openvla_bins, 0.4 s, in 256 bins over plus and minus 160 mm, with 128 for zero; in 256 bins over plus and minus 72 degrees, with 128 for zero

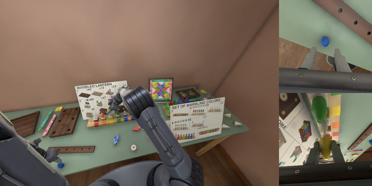R -242 140 731, -61 64 46, 15 67 -73, 24. L -482 403 529, 0 74 68, 86 -34 37, 40. Base. Camera 733, 0 -74 -67

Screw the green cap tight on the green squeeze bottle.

128 142 141 128 128 128 43 128 129 128 128 128 128 92 128 128 128
